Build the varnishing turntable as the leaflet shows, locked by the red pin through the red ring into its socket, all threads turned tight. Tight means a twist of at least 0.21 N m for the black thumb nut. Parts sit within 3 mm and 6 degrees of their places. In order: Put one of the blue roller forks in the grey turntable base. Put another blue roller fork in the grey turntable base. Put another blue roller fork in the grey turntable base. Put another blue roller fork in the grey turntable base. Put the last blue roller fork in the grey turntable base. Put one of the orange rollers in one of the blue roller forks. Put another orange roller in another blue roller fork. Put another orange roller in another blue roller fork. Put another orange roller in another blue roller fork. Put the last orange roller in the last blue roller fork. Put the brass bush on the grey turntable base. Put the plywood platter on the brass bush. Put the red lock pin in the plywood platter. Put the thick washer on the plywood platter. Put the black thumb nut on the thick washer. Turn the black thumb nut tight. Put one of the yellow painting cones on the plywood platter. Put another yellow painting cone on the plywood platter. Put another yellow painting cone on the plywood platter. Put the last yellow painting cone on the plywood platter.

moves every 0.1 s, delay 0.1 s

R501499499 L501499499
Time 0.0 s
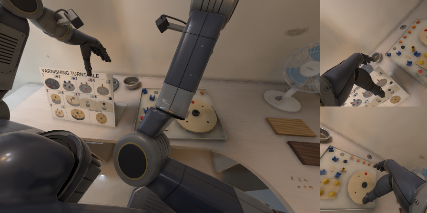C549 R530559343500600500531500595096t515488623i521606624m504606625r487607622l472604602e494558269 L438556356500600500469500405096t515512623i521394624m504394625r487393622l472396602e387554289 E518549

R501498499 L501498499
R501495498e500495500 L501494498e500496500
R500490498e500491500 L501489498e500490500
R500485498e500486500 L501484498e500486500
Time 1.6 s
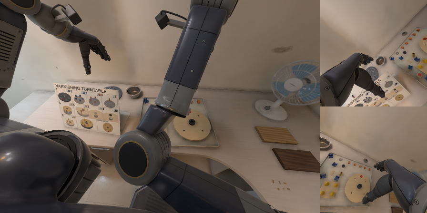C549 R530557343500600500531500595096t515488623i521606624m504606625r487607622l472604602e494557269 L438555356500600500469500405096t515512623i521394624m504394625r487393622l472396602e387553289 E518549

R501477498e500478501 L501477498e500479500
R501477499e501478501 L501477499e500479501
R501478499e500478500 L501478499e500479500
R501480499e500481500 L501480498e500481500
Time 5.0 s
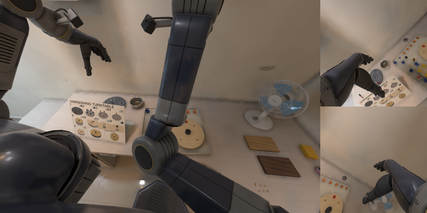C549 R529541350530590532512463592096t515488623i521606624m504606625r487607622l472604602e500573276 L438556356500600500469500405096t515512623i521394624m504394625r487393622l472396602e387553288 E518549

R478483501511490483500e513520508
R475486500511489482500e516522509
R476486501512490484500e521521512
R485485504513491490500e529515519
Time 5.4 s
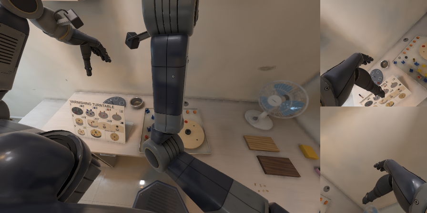C549 R518533352547570554484447583096t515488623i521606624m504606625r487607622l472604602e508582280 L438556356500600500469500405096t515512623i521394624m504394625r487393622l472396602e387554289 E518549

R502480508514493499500e537509525
R519477509514496508500e542502527
R529475508513497512500e547496527
R531475505513497513500e550495524
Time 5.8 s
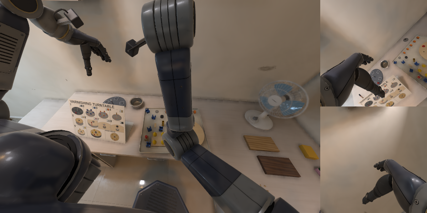C549 R521525356540560569481432571096t515488623i521606624m504606625r487607622l472604602e526584291 L439556356500600500469500405096t515512623i521394624m504394625r487393622l472396602e387554289 E518549

R529478502512496512500e553495520
R525481499510495510500e553496515
R523485497509495509500e556495511
R522490496507494508500e559495506
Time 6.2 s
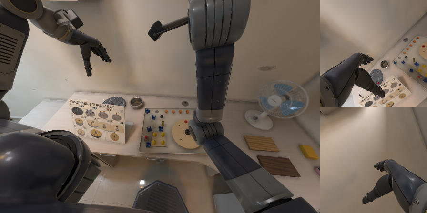C549 R531516358526554580489419558096t515488623i521606624m504606625r487607622l472604602e549582298 L438556356500600500469500405096t515512623i521394624m504394625r487393622l472396602e387554288 E518549

R521497495505494507500e559497500
R519503494502494506500e560495495
R517509494499493506500e558495491
R517514493497494506500e557495486
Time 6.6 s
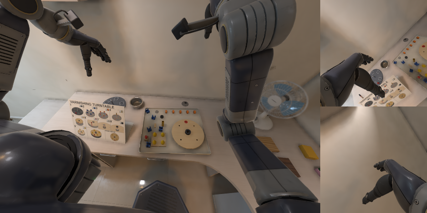C549 R539516357514551585492415552096t515488623i521606624m504606625r487607622l472604602e574580296 L438557356500600500469500405096t515512623i521394624m504394625r487393622l472396602e387554288 E518549

R517521492495494506500e556495480
R517527491492495506500e554495475
R518534491490496507500e549494471
R518539491487497509500e548493467
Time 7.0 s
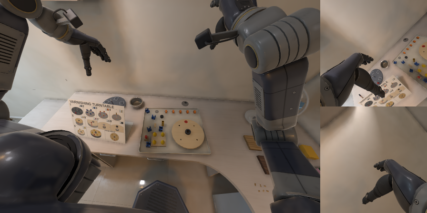C549 R546527354503559581496419559096t515488623i521606624m504606625r487607622l472604602e598578286 L438556356500600500469500405096t515512623i521394624m504394625r487393622l472396602e387554288 E518549

R520545491485498508500e544496464
R524550490484499504500e539499461
R526554487485498499500e532506459
R527554483486496495500e527511457
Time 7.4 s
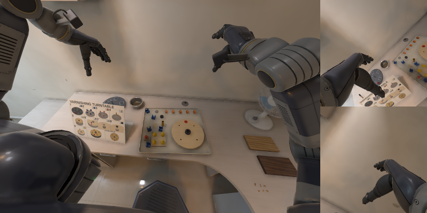C549 R555548350496575566500434575096t515488623i521606624m504606625r487607622l472604602e614577269 L438556356500600500469500405096t515512623i521394624m504394625r487393622l472396602e386554288 E518549

R525552479487493492500e522514456
R522549476489492492500e517515456
R518544474491492494500e513515457
R514539474492492496500e509514459
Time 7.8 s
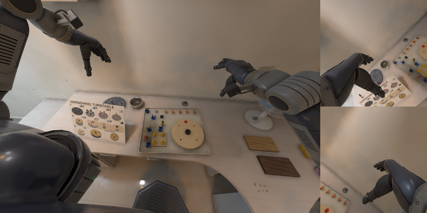C549 R565571341498586551486449585096t515488623i521606624m504606625r487607622l472604602e622584250 L438556356500600500469500405096t515512623i521394624m504394625r487393622l472396602e386554288 E518549

R511534474493492497500e505512462
R507529474494492499500e503511464
R505525476495493500500e501511467
R503520477496494501500e499510470
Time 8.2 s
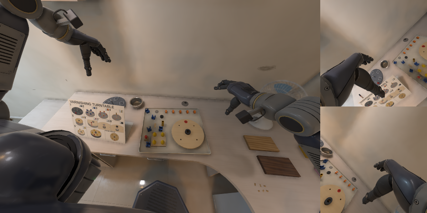C549 R569587328495591542474458587096t515488623i521606624m504606625r487607622l472604602e624590233 L438556356500600500469500405096t515512623i521394624m504394625r487393622l472396602e386554289 E518549

R501516479498495502500e497509472
R500514481499495502500e496508474
R499511483499495502500e496507478
R498508485499496502500e496506482
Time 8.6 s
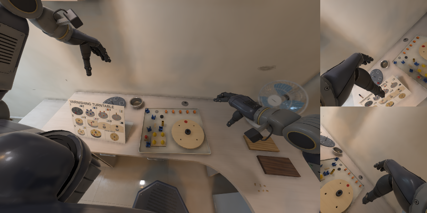C549 R569593321490591540468459586096t515488623i521606624m504606625r487607622l472604602e622594221 L438556356500600500469500405096t515512623i521394624m504394625r487393622l472396602e386554289 E518549

R498506488500497502500e496505485
R498504490500498502500e496504487
R499503492500499502500e496504490
R499502493500499501500e497503493
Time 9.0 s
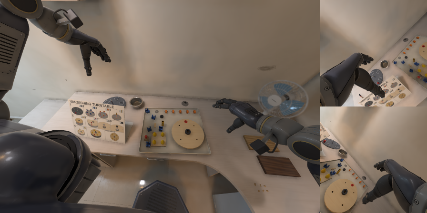C549 R567595317486591539466459585096t515488623i521606624m504606625r487607622l472604602e620596215 L438556356500600500469500405096t515512623i521394624m504394625r487393622l472396602e386554289 E518549

R499501495500499501500e499502496
Re500500499
hold
hold
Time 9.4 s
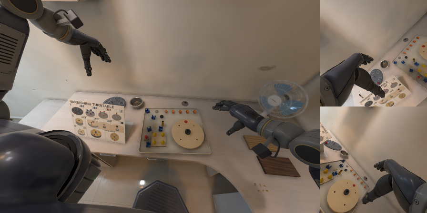C549 R567596315484591539466458584096t515488623i521606624m504606625r487607622l472604602e620596214 L438556356500600500469500405096t515512623i521394624m504394625r487393622l472396602e386554289 E518549

hold
hold
hold
R500499497
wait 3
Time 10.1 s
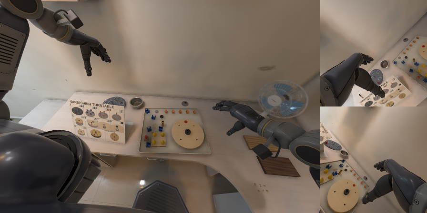C549 R567596315484591539466458584096t515488623i521606624m504606625r487607622l472604602e620596214 L438556356500600500469500405096t515512623i521394624m504394625r487393622l472396602e386554289 E518549

L502504502502503499500
L504510505504506499500
L507519509506511498500
L509527514509515496500
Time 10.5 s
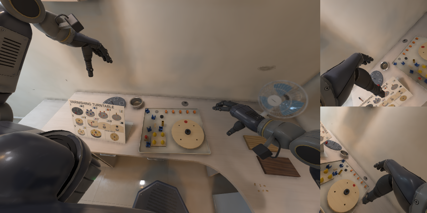C549 R567596315484591539466458584096t515488623i521606624m504606625r487607622l472604602e620596214 L439559358501600504463504407096t515512623i521394624m504394625r487393622l472396602e386560289 E518549

L512535519511519494500
L513541523512522492500e510556501
L514545525512524490500e515557500
L514545524512524490500e520553502
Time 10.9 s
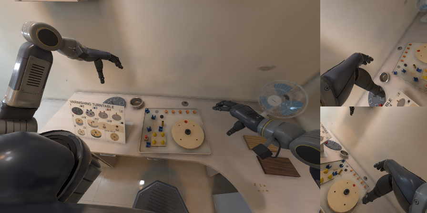C549 R567596315484591539466458584096t515488623i521606624m504606625r487607622l472604602e620596214 L445576368515597517439522424096t515512623i521394624m504394625r487393622l472396602e390584290 E518549

L512540521510521491500e521542504
L510534517507516492500
L506525510505511494500
L503517505503507497500
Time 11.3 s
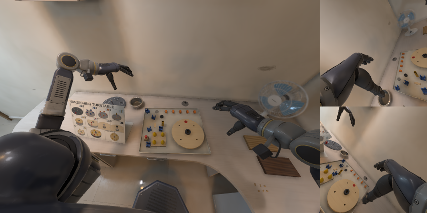C549 R567596315484591539466458584096t515488623i521606624m504606625r487607622l472604602e620596214 L451593377534591522424541449096t515512623i521394624m504394625r487393622l472396602e398598292 E518549

L501508501
hold
hold
L500499499
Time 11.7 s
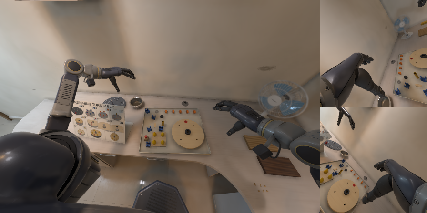C549 R567596315484591539466458584096t515488623i521606624m504606625r487607622l472604602e620596214 L451595378536591522423542452096t515512623i521394624m504394625r487393622l472396602e400599292 E518549

hold
hold
L500499498
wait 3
B502501501
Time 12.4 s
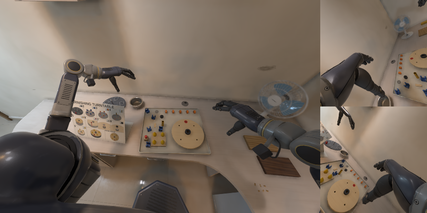C549 R567596315484591539466458584096t515488623i521606624m504606625r487607622l472604602e620596214 L451595378535591522423542452096t515512623i521394624m504394625r487393622l472396602e399599292 E518549

B508504505
B516509510
B525514515
B533518519
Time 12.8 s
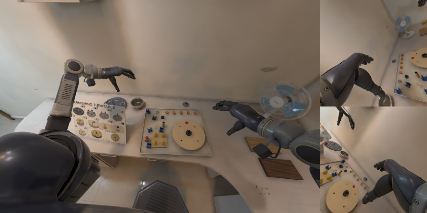C548 R567595316484591539466458584096t515488623i521606624m504606625r487607622l472604602e619596219 L451595379535591523423542452096t515512623i521394624m504394625r487393622l472396602e398599295 E518549

B539522524
B545525527
B550528530
B553530533
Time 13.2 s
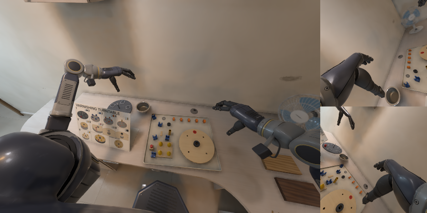C549 R567596315484591539466458584096t515488623i521606624m504606625r487607622l472604602e619596219 L451595378535591522423542452096t515512623i521394624m504394625r487393622l472396602e398599295 E518549

L499499499 B555532534
B557532535
B557532535
B555532534
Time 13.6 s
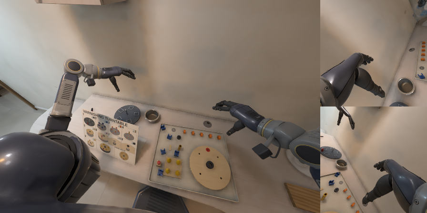C549 R567596315484591539466458584096t515488623i521606624m504606625r487607622l472604602e620596214 L451595378535591522423542452096t515512623i521394624m504394625r487393622l472396602e399599292 E518549

B552530532
B548527529
B543524526
B537521522
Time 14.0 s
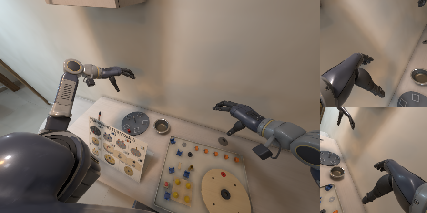C549 R567596314484591538466458584096t515488623i521606624m504606625r487607622l472604602e620596213 L451595377536591522423542452096t515512623i521394624m504394625r487393622l472396602e400599291 E518549

B530517518
B522512514
B514507509
hold
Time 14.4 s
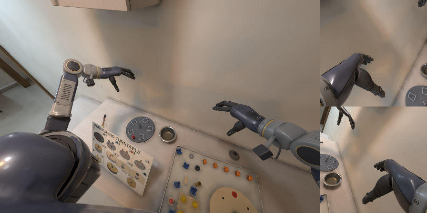C549 R567596314484591538466459584096t515488623i521606624m504606625r487607622l472604602e620596213 L451596377536591522423542452096t515512623i521394624m504394625r487393622l472396602e400599291 E518549

hold
hold
hold
hold
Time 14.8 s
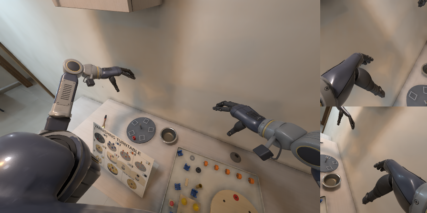C548 R567595315484591539466458584096t515488623i521606624m504606625r487607622l472604602e620596215 L451595378535591522423542452096t515512623i521394624m504394625r487393622l472396602e399599293 E518549

hold
hold
hold
hold
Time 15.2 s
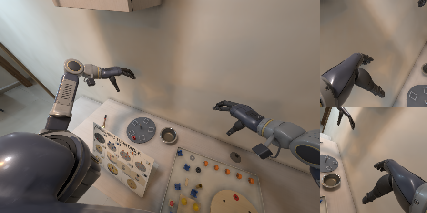C549 R567596315484591539466458584096t515488623i521606624m504606625r487607622l472604602e620596214 L451595378535591522423542452096t515512623i521394624m504394625r487393622l472396602e400599292 E518549

hold
E498501
E481504
E452511
